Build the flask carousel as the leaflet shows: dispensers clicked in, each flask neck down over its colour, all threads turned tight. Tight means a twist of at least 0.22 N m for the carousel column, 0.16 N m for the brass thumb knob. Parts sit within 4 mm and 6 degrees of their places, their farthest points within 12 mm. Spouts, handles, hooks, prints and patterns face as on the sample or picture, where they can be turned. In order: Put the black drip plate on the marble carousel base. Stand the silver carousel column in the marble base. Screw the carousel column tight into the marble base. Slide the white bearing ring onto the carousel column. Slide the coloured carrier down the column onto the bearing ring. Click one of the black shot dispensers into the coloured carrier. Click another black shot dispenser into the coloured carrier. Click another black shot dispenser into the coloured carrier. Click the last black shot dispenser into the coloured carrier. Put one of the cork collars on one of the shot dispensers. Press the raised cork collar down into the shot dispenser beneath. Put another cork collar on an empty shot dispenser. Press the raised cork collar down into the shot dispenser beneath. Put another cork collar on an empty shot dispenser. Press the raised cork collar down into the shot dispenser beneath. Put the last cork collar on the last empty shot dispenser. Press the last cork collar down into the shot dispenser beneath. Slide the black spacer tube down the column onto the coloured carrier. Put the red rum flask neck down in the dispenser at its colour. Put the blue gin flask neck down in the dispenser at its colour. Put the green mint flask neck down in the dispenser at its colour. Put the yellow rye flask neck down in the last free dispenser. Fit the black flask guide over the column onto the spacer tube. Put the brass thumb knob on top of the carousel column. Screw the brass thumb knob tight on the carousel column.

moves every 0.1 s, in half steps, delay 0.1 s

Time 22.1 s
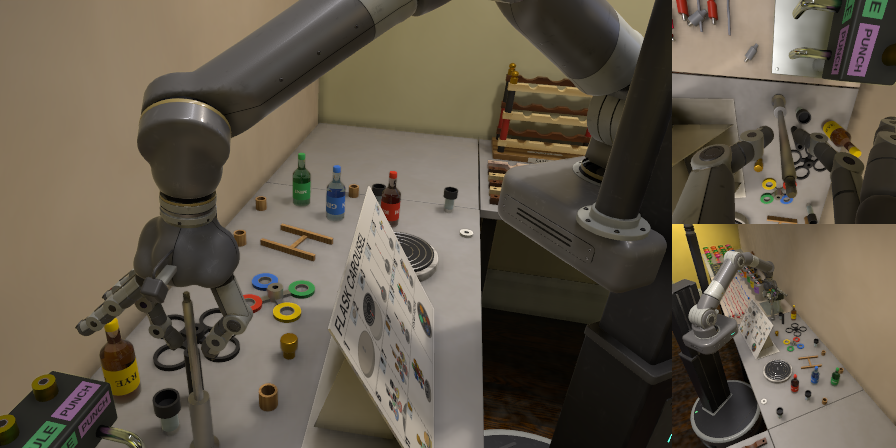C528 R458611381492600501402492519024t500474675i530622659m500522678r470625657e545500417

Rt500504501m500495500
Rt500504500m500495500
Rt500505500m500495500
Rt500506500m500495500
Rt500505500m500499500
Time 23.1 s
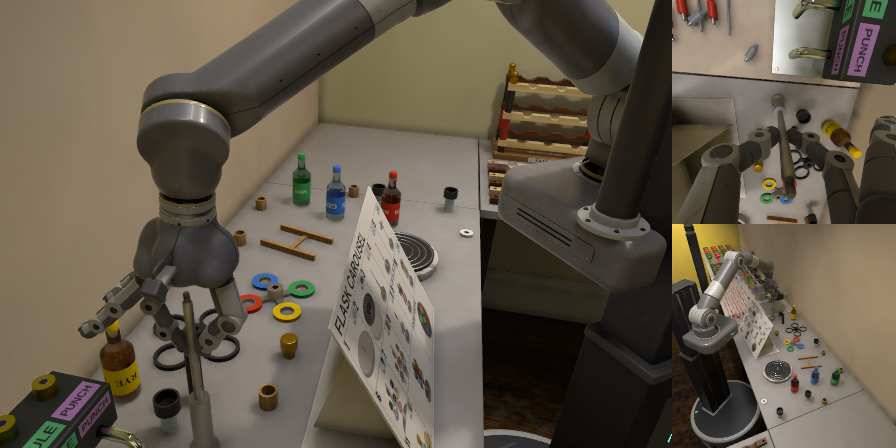C528 R458611381492600501402492519005t500484675i530617663m500512678r470622659e545501417

Rt500538476i500495503r500492506
Ri500496503r500492505
Ri500492505r500492505
R502496501m500444455r500492505
R502494501i500497502r500492505
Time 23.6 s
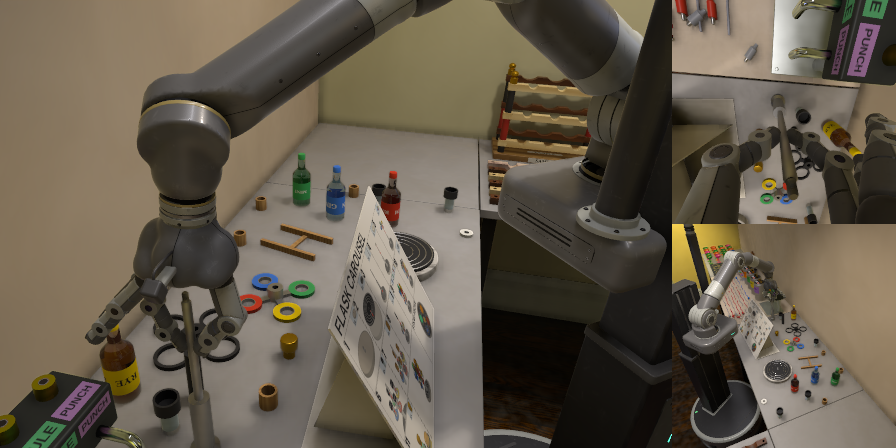C528 R458612381492600501402492519004t500485675i530607671m500512677r470608669e545501417

Ri500497501r500492505
Rr500493504
hold
Ri500495502
R502494501i500494503
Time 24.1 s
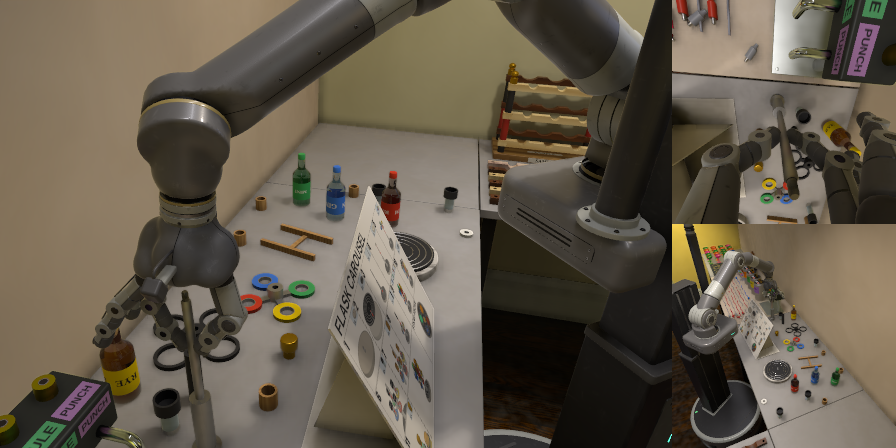C528 R458611381492600501402492519004t500485675i530602673m500512677r470598675e545500417

R502488501
R500480500
R500472500
R502466505
R506470516
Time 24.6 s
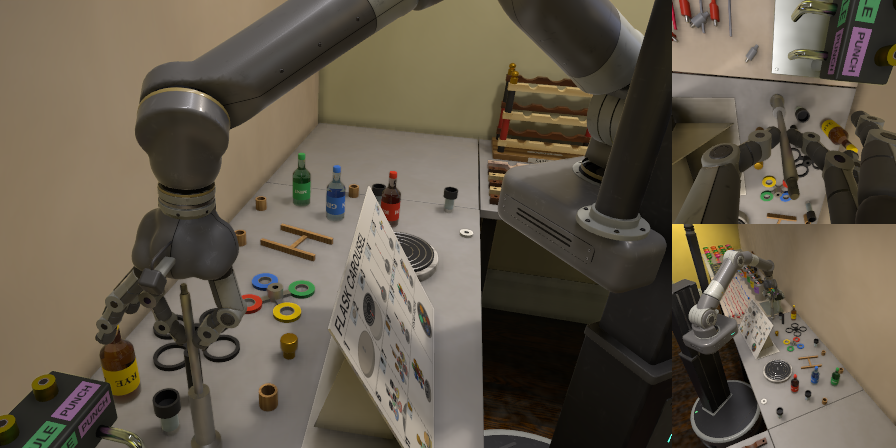C528 R458607381492600501402492519004t500485675i530596676m500512677r470598676e547498418

R510478528
R515480543
R520478556
R525474571501498498500
R530474584501492498500
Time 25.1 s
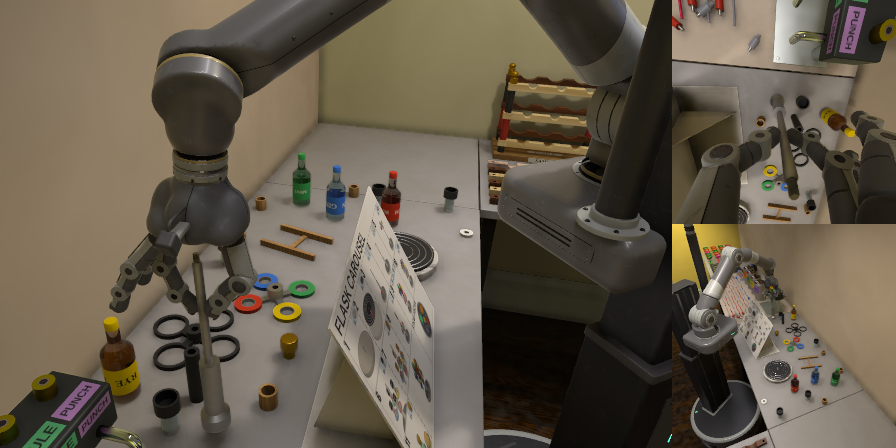C528 R461602390492600501402492519004t500485675i530596676m500512677r470598676e550491423

R533474592501482498500
R537472598501472498500
R539472603502460496500
R543474605502452496500
R544478607502450496500e541466554
